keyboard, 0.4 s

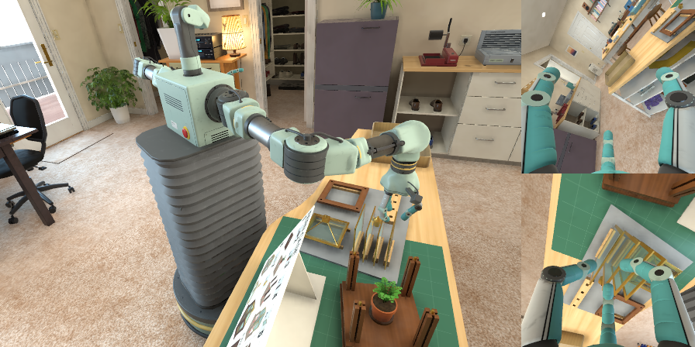R 341 563 651, 1 100 -1, -88 1 48, 40, tips 0 -28 146, 25 14 147, -25 14 146. L -138 406 1540, 95 13 -29, -31 36 -88, 142, tips 0 82 147, 71 -41 147, -71 -41 147. Base. Camera 740, -4 52 85, 100 7 0

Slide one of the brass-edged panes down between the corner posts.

R> x1 L> a1
